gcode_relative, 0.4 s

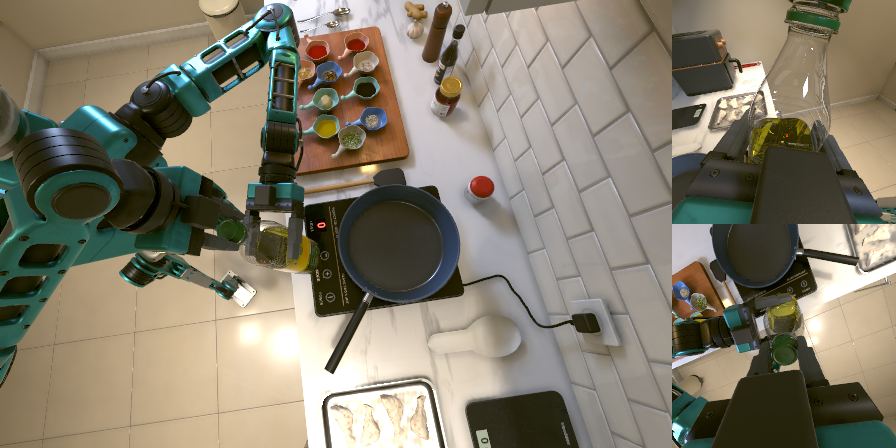R 399 117 390, 18 19 -97, 52 -85 -7, 35. L 426 132 263, 52 -82 -24, -85 -46 -26, 78. Camera 615 127 812, -22 20 -96, 80 60 -6

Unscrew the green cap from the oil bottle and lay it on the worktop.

T1 G91 G1 X-1.0 Y-1.3 Z6.5 A-0.1 B-0.8 C2.5 S19.6
T2 G91 G1 X0.0 Y0.0 Z0.0 A0.0 B0.0 C0.0 S62.0
